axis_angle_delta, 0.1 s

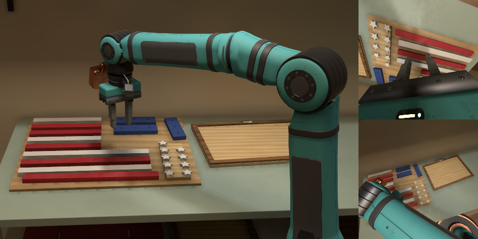R 351 566 190, 0 -2 -100, -71 71 -1, 38. Camera -910 201 823, 89 14 -43, 17 -98 5

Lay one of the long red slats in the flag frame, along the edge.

position: 0.5 1.8 -1.1; rotation: 0.00 0.01 1.00 11.0
